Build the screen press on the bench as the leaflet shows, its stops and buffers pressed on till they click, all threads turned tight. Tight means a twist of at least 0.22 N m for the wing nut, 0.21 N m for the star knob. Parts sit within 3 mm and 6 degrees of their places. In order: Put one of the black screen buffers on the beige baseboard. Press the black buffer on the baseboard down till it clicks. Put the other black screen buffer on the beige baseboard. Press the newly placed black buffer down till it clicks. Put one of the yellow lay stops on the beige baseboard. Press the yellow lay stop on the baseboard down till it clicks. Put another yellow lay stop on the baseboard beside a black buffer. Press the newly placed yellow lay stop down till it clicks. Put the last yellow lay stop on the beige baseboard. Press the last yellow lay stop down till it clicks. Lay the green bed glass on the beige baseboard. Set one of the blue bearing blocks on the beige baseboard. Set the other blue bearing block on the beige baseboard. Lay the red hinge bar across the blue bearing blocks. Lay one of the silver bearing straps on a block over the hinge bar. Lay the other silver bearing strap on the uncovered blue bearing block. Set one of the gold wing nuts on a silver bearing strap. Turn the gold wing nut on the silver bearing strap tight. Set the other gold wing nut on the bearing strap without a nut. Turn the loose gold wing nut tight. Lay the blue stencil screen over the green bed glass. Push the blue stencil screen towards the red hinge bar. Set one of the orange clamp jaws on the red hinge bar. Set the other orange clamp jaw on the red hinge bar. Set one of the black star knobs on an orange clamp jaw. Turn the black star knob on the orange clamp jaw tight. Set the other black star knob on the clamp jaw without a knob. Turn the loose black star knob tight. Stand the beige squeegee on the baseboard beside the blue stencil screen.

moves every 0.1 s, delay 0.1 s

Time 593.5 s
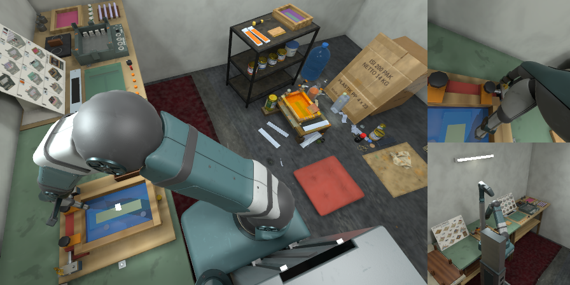C560 R383666291504600492403506524069t515488623i515601625m506543574e472552283

R503506558497516503500
R504507558497516503500
R504507558497516503500
R505508558497516504500
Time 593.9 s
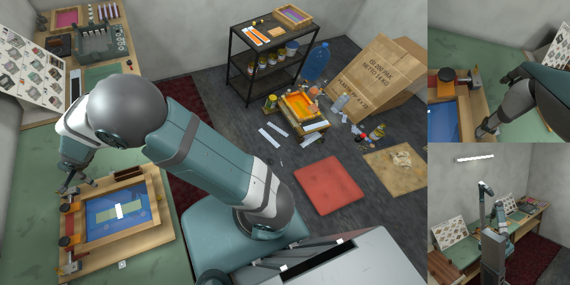C560 R383669314497599487411504545069t515488623i515601625m506543574e472554292

R504508557498516504500
R505509557498515504500
R505509557498515504500
R505510557497515504500
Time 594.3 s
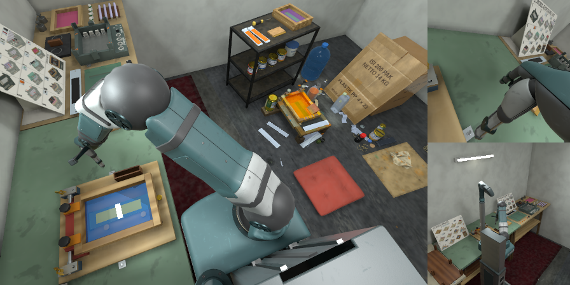C560 R384672337489598484423502564069t515488623i515601625m506543574e471558302

R504509557498514504500
R505510557498514504500
R505511556498514504500
R505512556498513504500
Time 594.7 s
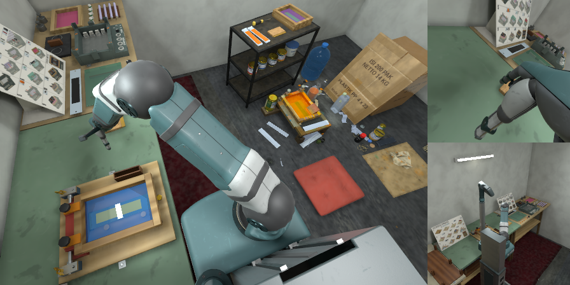C560 R386675360480597483438501579069t515488623i515601625m506543574e471565312

R505512556498513504500
R505513554498513505500
R505514552499512505500
R504515543499509504500
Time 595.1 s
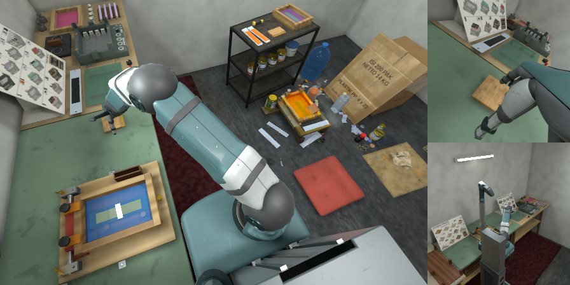C560 R387680382471595484454501589069t515488623i515601625m506543574e471574322

R503515532499507503500
R502511519
hold
hold
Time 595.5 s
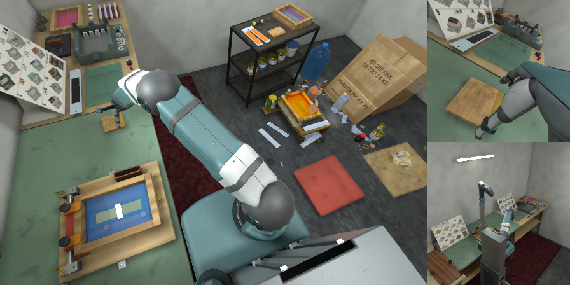C560 R387685393467593486461501592069t515488623i515601625m506543574e471583329

hold
R500502500
R494505497
R488508494500498500500
R487511493
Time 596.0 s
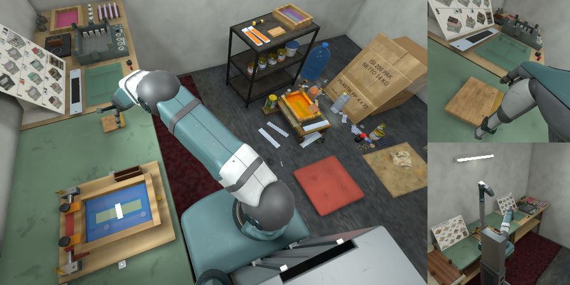C560 R386685393467593486461500592069t515488623i515601625m506543574e470584329

R490514494500498500500
R493514496
R495513497
R497508499
